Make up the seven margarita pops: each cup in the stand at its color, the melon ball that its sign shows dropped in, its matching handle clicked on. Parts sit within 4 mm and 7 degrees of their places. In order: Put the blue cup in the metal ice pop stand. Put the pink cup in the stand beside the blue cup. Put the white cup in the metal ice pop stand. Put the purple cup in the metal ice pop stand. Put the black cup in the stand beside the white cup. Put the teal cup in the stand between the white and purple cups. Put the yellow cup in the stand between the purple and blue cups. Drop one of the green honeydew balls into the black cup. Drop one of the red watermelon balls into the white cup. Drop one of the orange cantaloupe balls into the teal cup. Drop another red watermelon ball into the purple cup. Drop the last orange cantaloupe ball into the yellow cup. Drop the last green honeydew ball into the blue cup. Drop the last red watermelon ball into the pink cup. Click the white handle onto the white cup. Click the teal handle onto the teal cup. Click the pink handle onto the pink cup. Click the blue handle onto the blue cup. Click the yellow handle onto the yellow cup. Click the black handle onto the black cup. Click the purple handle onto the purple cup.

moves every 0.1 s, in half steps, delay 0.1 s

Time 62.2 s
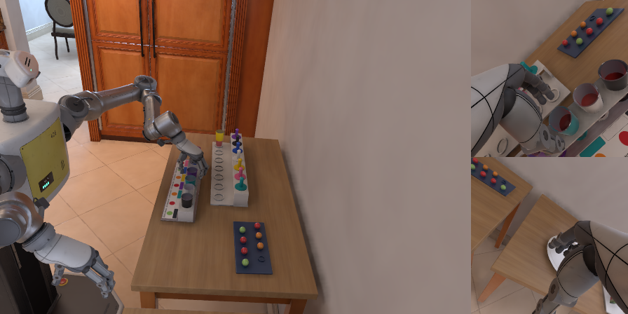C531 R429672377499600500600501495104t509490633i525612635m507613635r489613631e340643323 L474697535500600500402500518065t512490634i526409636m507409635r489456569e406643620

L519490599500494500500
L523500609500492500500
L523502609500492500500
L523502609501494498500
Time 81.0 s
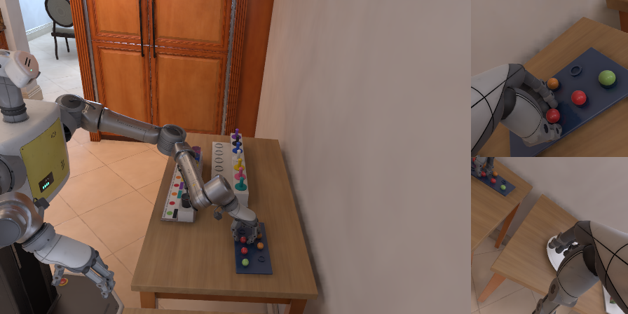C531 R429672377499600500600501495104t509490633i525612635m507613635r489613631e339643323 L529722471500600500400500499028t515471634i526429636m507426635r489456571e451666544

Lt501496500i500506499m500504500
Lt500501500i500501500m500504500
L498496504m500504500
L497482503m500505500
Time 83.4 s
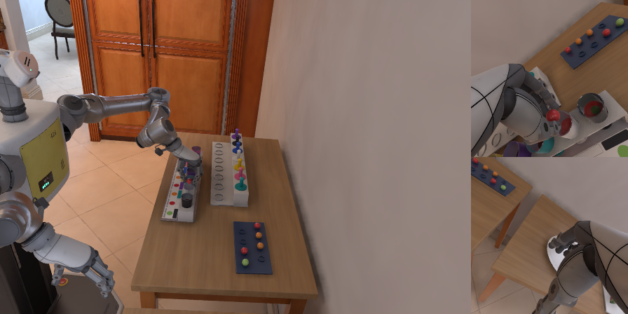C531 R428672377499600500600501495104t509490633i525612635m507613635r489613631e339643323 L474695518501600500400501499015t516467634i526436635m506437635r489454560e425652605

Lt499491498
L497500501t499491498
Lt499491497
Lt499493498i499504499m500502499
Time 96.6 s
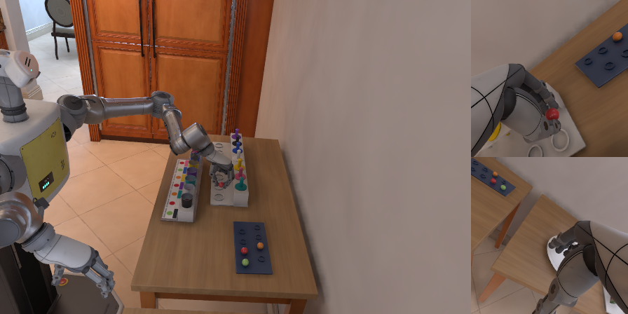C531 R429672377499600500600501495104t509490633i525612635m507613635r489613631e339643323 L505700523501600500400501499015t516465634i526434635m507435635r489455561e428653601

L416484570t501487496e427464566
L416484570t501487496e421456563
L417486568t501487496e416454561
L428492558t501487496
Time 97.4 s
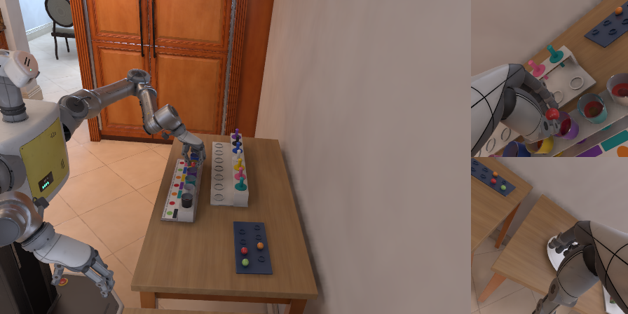C531 R428672377500600500600501495104t509490633i525612635m507613635r489613631e340643323 L473696549501600500400501499015t516465634i526434635m507435635r488453560e398640624

L497506501t500487496
Lt500487496m499507497
Lt500487496
Lt500490497i499506498m500505498
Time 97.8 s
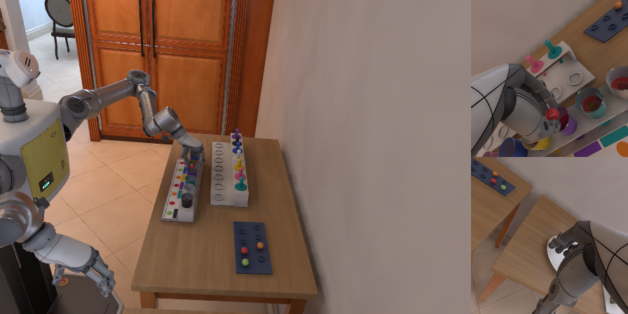C531 R429672377499600500600501495104t509490633i525612635m507613635r489613631e340643323 L473699549500600500400500499015t516465634i526434635m507435635r488453560e398641624

Lt500497499i500502499m500501499
L500500500t500501500i500499500m501499500
Lm500499500
L497500501i500499500m500499500
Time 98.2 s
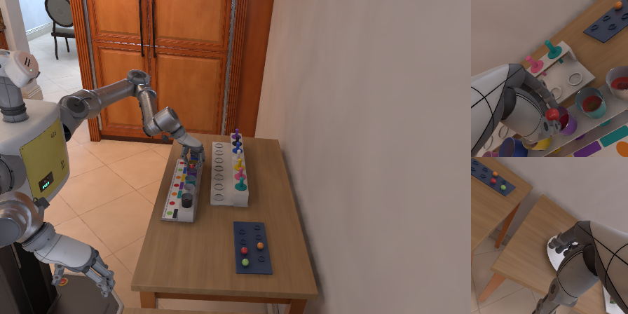C531 R429672377499600500600501495104t509490633i525612635m507613635r489613631e340643323 L473699549500600500400500499017t516466634i526433635m507434635r488453560e398641624

Lt500501500i500499500m500499500
Lt500502500i500497500m500497500
Lt499507500i500493500m500491500r500501503
L498496499t498509500i500491500m500489500r501503506
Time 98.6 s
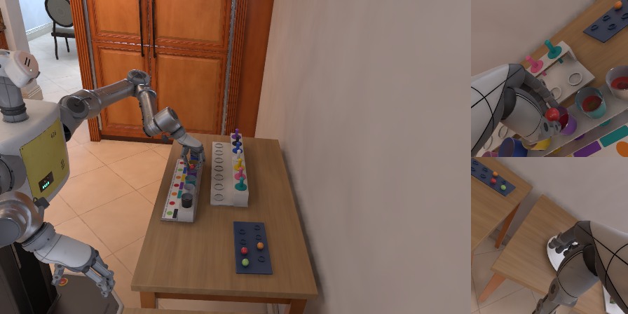C531 R429672377499600500600501495104t509490633i525612635m507613635r489613631e340643323 L473699549500600500400500499020t516468634i526431635m507432635r488453560e398641624

L501482498t499508500i500492500r501503507
L505470494r500502507
L518474475
L534488458r500500503
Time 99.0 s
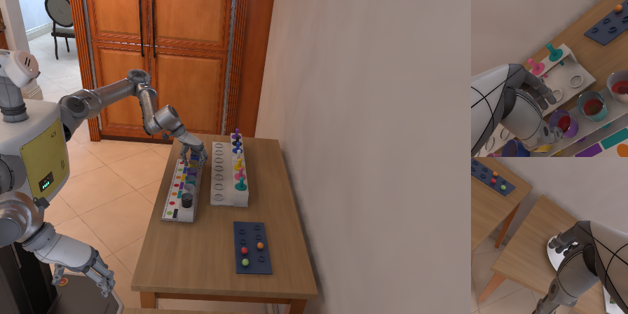C531 R429672377499600500600501495104t509490633i525612635m507613635r489613631e340643323 L473696549500600500400500499040t514477634i526421635m507421635r489457568e399639624

L551502440
L564512426
L567514418e594540428
L565514419e583530428
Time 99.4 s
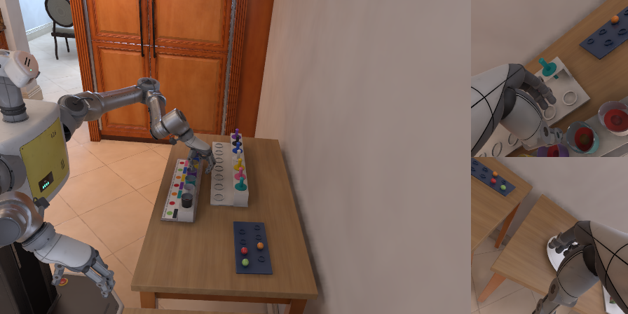C531 R429672377499600500600501495104t509490633i525612635m507613635r489613631e340643323 L484696536499600500400499499041t514478634i526421635m507421635r489457571e414647615

L565514419
L566514420
L566516420
L568516421
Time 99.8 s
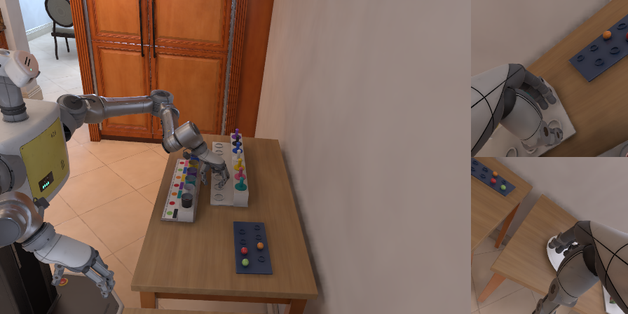C531 R429672377499600500600501495104t509490633i525612635m507613635r489613631e339643323 L497699521499600500400499499041t514478634i526421635m507421635r489457571e431653598

L566516420
L566514420
L568514421e545506404
L567514423
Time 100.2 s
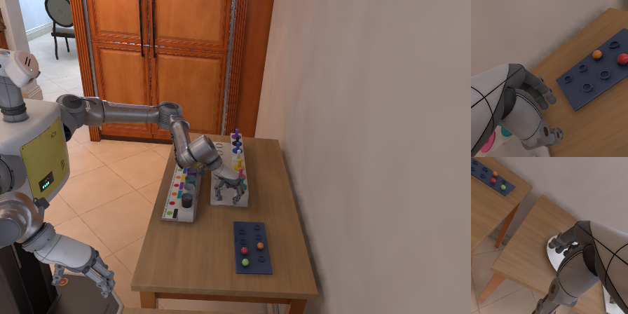C531 R429672377499600500600501495104t509490633i525612635m507613635r489613631e339643323 L514703501499600501400499499041t514478634i526421635m507421635r489457571e443657578

L567512423
L567514423
L567516423
L565516424
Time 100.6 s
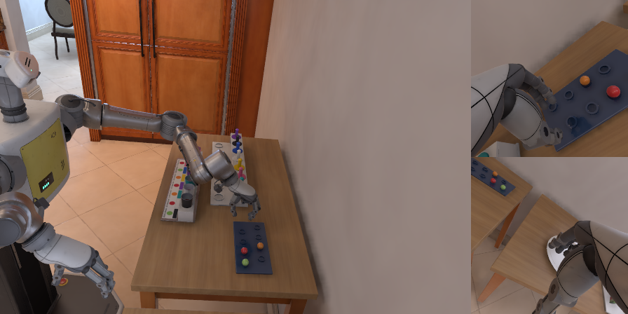C531 R429672377499600500600501495104t509490633i525612635m507613635r489613631e339643323 L529707483498600501400498499041t514478634i526421635m507421635r489457571e451658556

L561516429
L553518440
L533524465
L515526487
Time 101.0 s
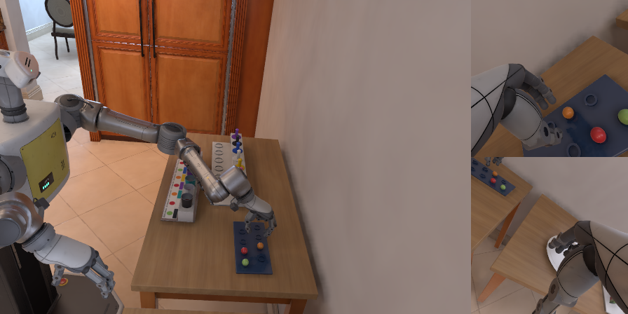C531 R429672377499600500600501495104t509490633i525612635m507613635r489613631e340643323 L541710469498600501400498499041t514478634i526421635m507421635r489457571e452658530

L504518500
L500506504
hold
hold
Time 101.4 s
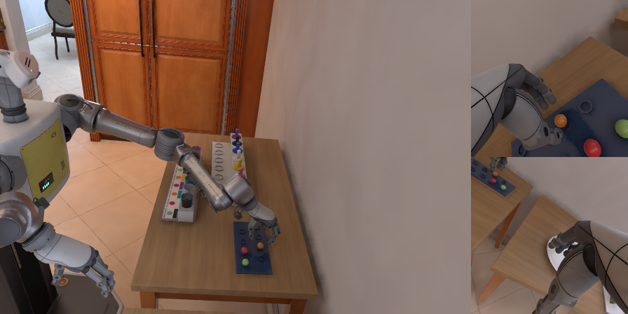C531 R429672377499600500600501495104t509490633i525612635m507613635r489613631e340643323 L544715465499600500400499499041t514478634i526421635m507421635r489457571e452660525

L499512502t500498500i500501500m500502500
L500528504t501495500i500505500m500505500e497508483
L498534504
L498530504t501496500i500505500m500505500
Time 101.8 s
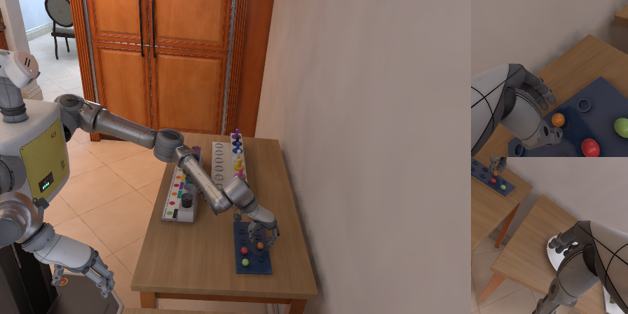C531 R429672377499600500600501495104t509490633i525612635m507613635r489613631e339643323 L545718465500600500400500499037t514476634i526422635m507423635r489457571e451661524

L497518503t501497500i500505500m500505500
Lt500497500i500505500m500505500
Lt501497500i500505500m500505500
Lt501497500i500505500m500505500
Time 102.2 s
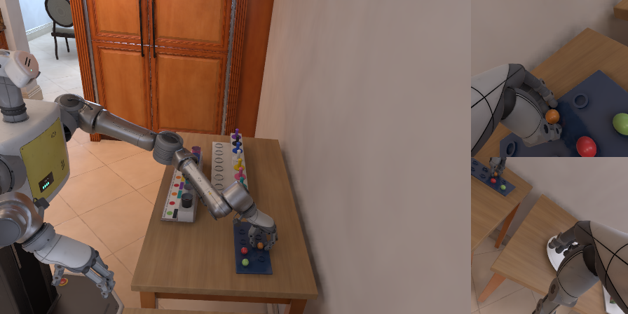C531 R429672377499600500600501495104t509490633i525612635m507613635r489613631e339643323 L545723465500600500400500499025t515471634i526429635m507430635r489457571e451663523

Lt501496500i500505500m500505500
Li500505500m500505500
Lt500501500i500505500m499500500
L497494503t500497499i499501499m500502499
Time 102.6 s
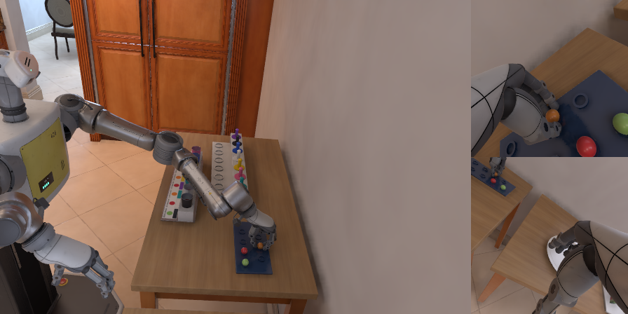C531 R429672377499600500600501495104t509490633i525612635m507613635r489613631e339643323 L545722465500600500400500499018t515469634i526435636m507435636r489457571e451663523

L497480503t501490498i499502499m500504498r500500498
L495464506t501488497i499503498m500505498r500500497
L485454519t501490498r500500497
L473452536t501490498i499506499m500506498r500500497
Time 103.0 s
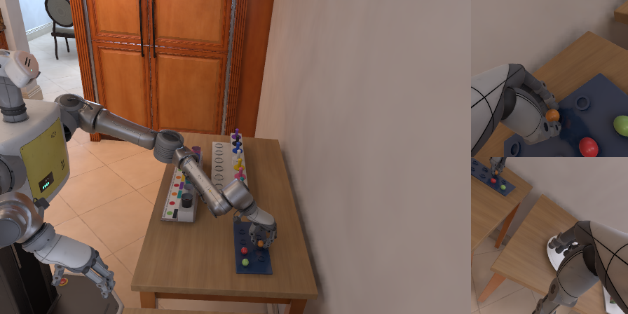C531 R429672377499600500600501495104t509490633i525612635m507613635r489613631e339643323 L545719465500600500400500499016t516467634i526435635m507435635r489457569e451662525

L459462558t501490498i499506499r500500497
L446474577t501488496r500500497e497498610
L439480587t501486496i499507498m499507497r500499497e490496616
L437482588t501486496r500499497e484494609
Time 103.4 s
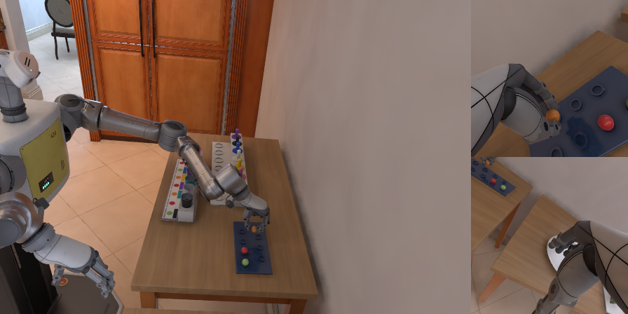C531 R429672377499600500600501495104t509490633i525612635m507613635r489613631e339643323 L537711476501600500400501499015t516467634i526436636m507436635r489457565e452660545

L436482585t501486496r500499497
L437482586t501486496
L437482586t501486496r500499498
L437482588t501487496
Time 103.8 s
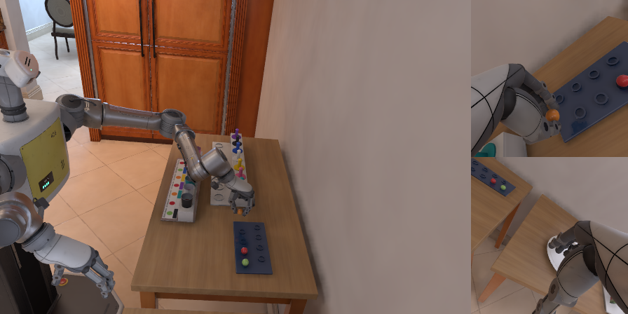C531 R429672377499600500600501495104t509490633i525612635m507613635r489613631e339643323 L525708492501600500400501499015t516467634i526436636m506436635r489455562e447659569

L437482588t501487496r500498499e457480590
L437482588t501487496
L437482586t501487496
L437482586t501487496
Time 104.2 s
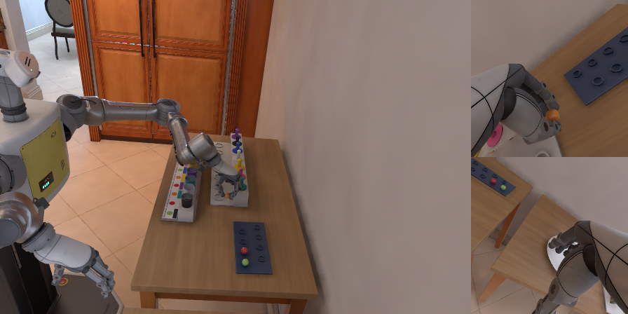C531 R429672377499600500600501495104t509490633i525612635m507613635r489613631e339643323 L512704510501600500400501499015t516467634i526436636m506436635r489454560e437656590

L438482589t501487496
L439482587t501487496i498507497
L437480588t501487496
L437482588t501487496e421454568
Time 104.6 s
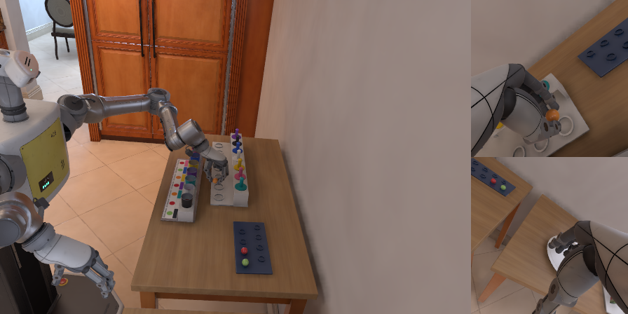C531 R429672377499600500600501495104t509490633i525612635m507613635r489613631e339643323 L497699531501600500400501499015t516467634i526436636m506436635r489453560e423651607

L437482586t501486496i499507498
L437482586t500486496
L438482584t500487496
L440482580t500487496
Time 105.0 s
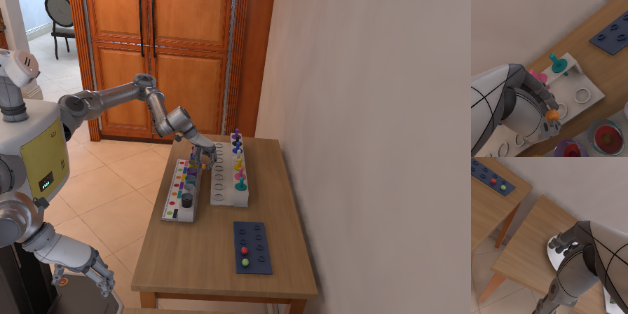C531 R429672377499600500600501495104t509490633i525612635m507613635r489613631e339643323 L484696549501600500400501499015t516467634i526436635m506436635r489453560e404641621

L450494567t500487496
L463508549t500487496
L481522529t500487496
L492528512t500487496
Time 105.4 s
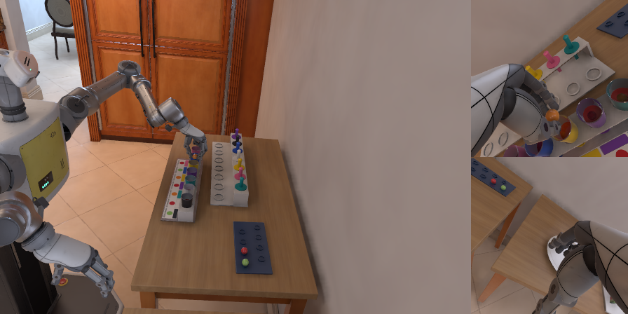C531 R428672377500600500600500495104t509490633i525612635m507613635r489613631e339643323 L474694562500600500400500499015t516467634i526436635m506436635r489453560e386631628

L497520503t500487496
Lt500487496
Lt500487497
L498498499t500487497
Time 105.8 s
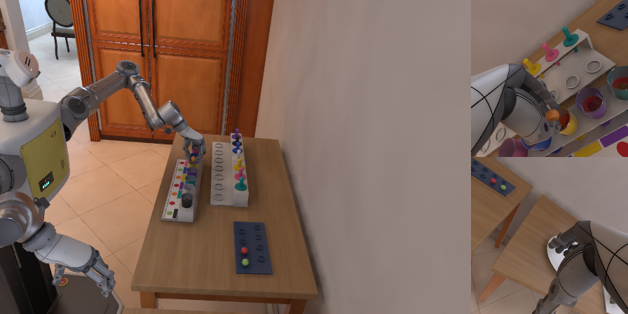C531 R429672377499600500600501495104t509490633i525612635m507613635r489613631e340643323 L472699565500600500400500499015t516467634i526436635m506436635r489453560e385632628

Lt500490497i499505498m500505498
L500500500t500496499i500502499m500502499
Lt500500499i500499500m500499500
L497500501t500500499
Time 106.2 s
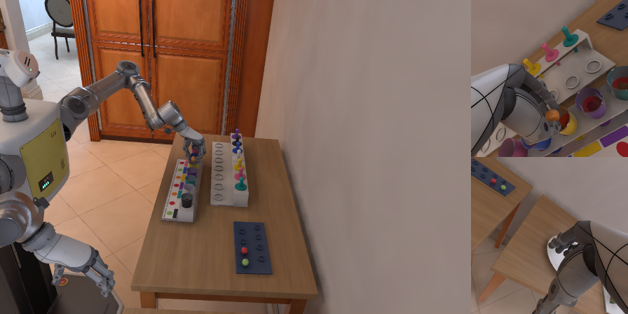C531 R429672377499600500600501495104t509490633i525612635m507613635r489613631e340643323 L473699565500600500400500499016t516468634i526436635m507436635r489453560e385633628

Lt500501500i500499500m500499500
Li500499500m500499500
Lt500502500i500497500m500497500
Lt499506500i500492500m500491500r500501503
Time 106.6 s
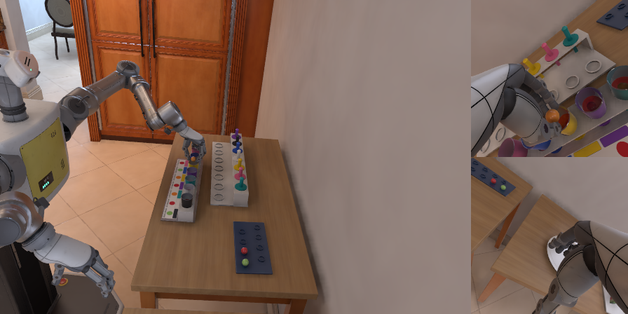C531 R429672377499600500600501495104t509490633i525612635m507613635r489613631e340643323 L472699565500600500400500499019t515469634i526434635m507434635r489453560e385633628

L498496499t499509500i500489500m500489500r500503506
L499482497t499508500i500490500m500490500r500503507
L502470490t499504500r500502507
L512472473500504500500t500500501
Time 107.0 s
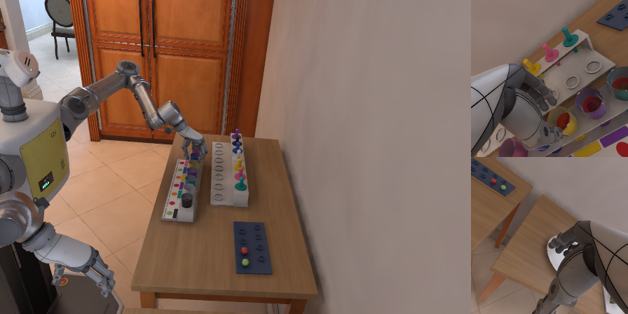C531 R429672377499600500600501495104t509490633i525612635m507613635r489613631e340643323 L472699565500600500400500499036t514476634i526424635m507424635r489455565e385632628

L522484451500508500500t500499500r500500503
L535500428500510500500t500499500
L542508411500512500500e592550462
L545510404500512500500e596546451
